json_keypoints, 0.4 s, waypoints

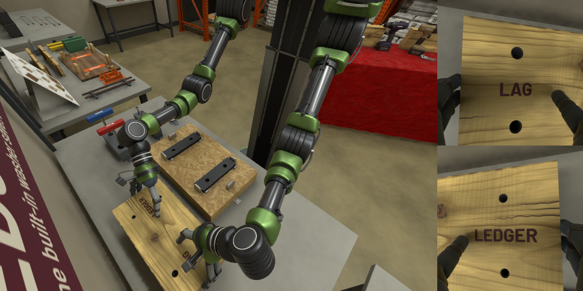R 779 47 910, 35 19 -92, 6 -98 -18, 114, tips 0 -64 146, 12 67 146, -12 67 146. L 778 288 912, 35 -20 -92, -6 -98 19, 113, tips 0 63 145, 12 -67 146, -12 -67 146. Base. Camera 834 429 1525, -49 -47 -73, -71 71 2
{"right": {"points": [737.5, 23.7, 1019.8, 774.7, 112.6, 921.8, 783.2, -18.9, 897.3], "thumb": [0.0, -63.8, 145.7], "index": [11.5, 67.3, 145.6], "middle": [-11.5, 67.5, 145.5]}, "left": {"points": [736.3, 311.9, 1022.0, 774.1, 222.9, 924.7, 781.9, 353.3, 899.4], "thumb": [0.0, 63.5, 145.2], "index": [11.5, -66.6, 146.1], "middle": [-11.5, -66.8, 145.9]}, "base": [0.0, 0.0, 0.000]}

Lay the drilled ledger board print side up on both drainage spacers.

{"right": {"points": [680.8, -2.9, 1066.5, 718.1, 79.6, 968.2, 727.2, -35.8, 945.5], "thumb": [0.0, -64.1, 145.6], "index": [11.5, 33.4, 147.8], "middle": [-11.5, 33.1, 147.8]}, "left": {"points": [680.9, 270.9, 1066.1, 718.2, 188.3, 968.2, 726.9, 302.3, 944.9], "thumb": [0.0, 63.8, 145.2], "index": [11.5, -33.0, 148.2], "middle": [-11.5, -32.7, 148.0]}}
